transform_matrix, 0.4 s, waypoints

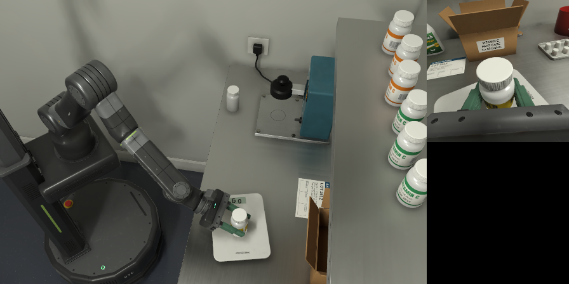R 338 -674 96, 54 -73 -43, -80 -59 0, 48. Camera -26 -1118 1278, 32 51 -80, 83 -56 -3
matrix: 0.252 -0.805 0.538 0.338 -0.343 -0.594 -0.728 -0.674 0.905 -0.001 -0.425 0.096; gripper: 0.048

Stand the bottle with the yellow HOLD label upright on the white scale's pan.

matrix: 0.252 -0.804 0.538 0.339 -0.343 -0.594 -0.727 -0.674 0.905 -0.002 -0.426 0.090; gripper: 0.046
